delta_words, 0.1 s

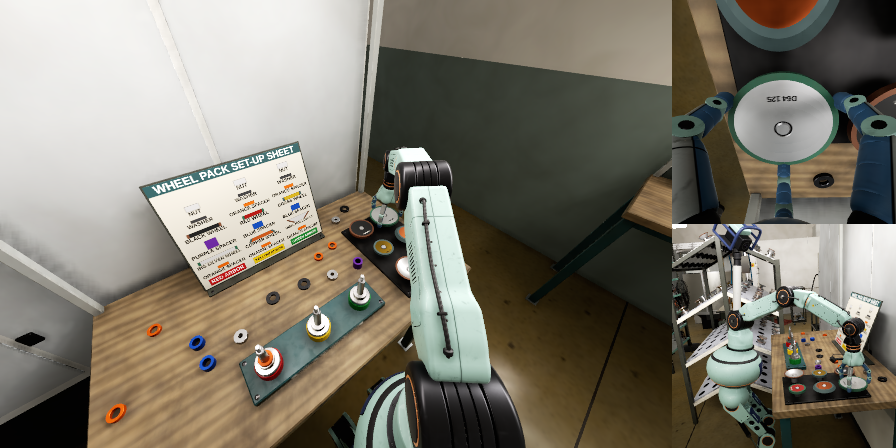R 208 637 721, 0 100 1, -100 0 -8, 119, tips 0 -68 147, 58 33 147, -58 33 147. Base. Head -36 44. Camera 1536, 0 69 72, 100 0 0

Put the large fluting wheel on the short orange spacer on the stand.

R left 8 up 30 near 11 cw 1 close 14t500514501i481489501m519489501 B500500500
